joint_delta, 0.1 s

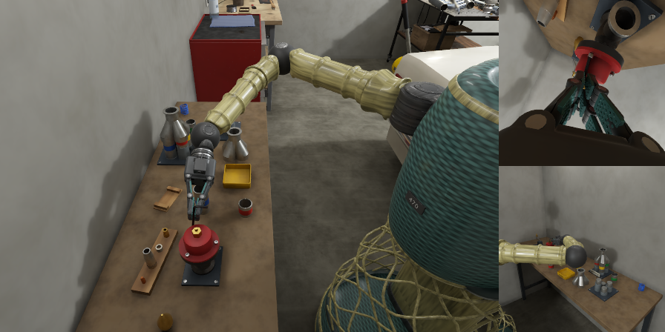R joints 92 65 78 114 -32 -27 -79, 720 -138 169, 25 89 -37, -96 20 -17, 4. Torso joints 589. Camera 688 374 735, -17 -75 -64, -98 22 0

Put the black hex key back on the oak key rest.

R512501496504497499511496
